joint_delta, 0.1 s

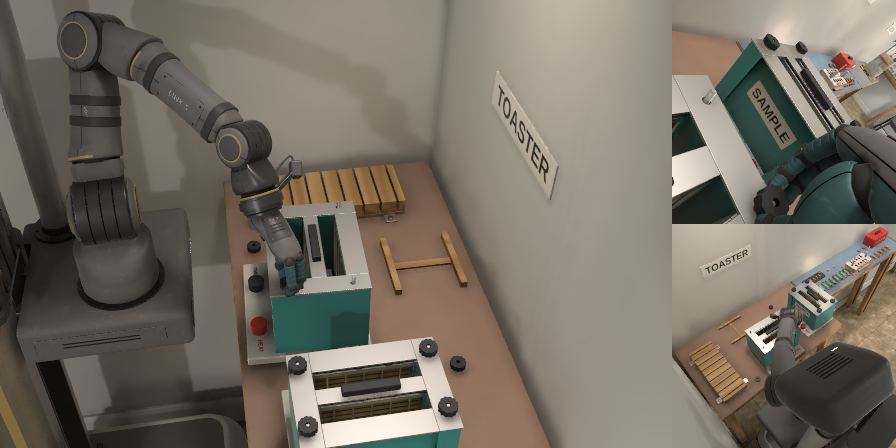R joints 87 -36 52 134 8 40 35, 333 -181 170, 0 0 -100, 31 -95 0, 18, tips 12 25 104, 18 56 105, 3 55 105. Torso joints 531. Base. Camera 256 -1022 1009, 13 75 -65, 99 -17 0

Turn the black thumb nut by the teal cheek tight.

R741395708368525724824485t503517494i499488496m500496498 B500500500
